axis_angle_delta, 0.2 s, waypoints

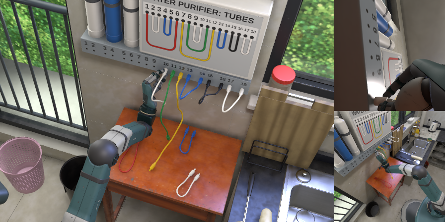R 764 -16 426, 86 -36 35, -16 47 87, 1, tips 14 36 124, 16 59 126, 7 45 62. Base. Camera -333 -455 1649, 59 22 -78, 40 -91 4

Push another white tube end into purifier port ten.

position: -0.1 -0.2 -0.3; rotation: 0.07 0.98 -0.19 0.4; gripper: 0.2; thumb: -0.1 -0.2 0.0; index: 0.0 0.2 0.0; middle: 0.0 0.0 0.0
base: 0.0 0.0 0.0
